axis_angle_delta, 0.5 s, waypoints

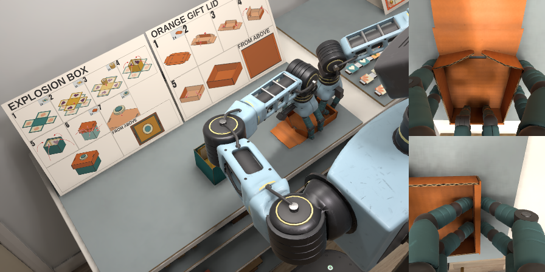R 413 -236 866, 1 -11 -99, 3 -99 11, 6, tips 19 -12 130, 19 10 130, -19 9 130, -19 -11 130. L 410 -142 873, 1 -18 -98, 100 3 1, 94, tips 19 56 133, 19 -54 134, -19 -52 133, -19 55 134. Base. Camera -110 489 1870, 53 -29 -80, -57 -82 -8

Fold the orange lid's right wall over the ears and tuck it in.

right position: 0.0 -0.9 3.4; rotation: 1.00 0.00 0.06 6.0; gripper: 3.5; thumb: 0.0 -1.3 0.1; index: 0.0 1.6 0.1; middle: 0.0 1.6 0.1; ring: 0.0 -1.4 0.1
left position: 0.0 0.0 0.0; rotation: -0.60 -0.38 -0.70 0.2; gripper: 7.9; thumb: 0.0 -1.0 0.2; index: 0.0 1.7 0.2; middle: -0.1 2.1 0.1; ring: 0.0 -2.2 0.2
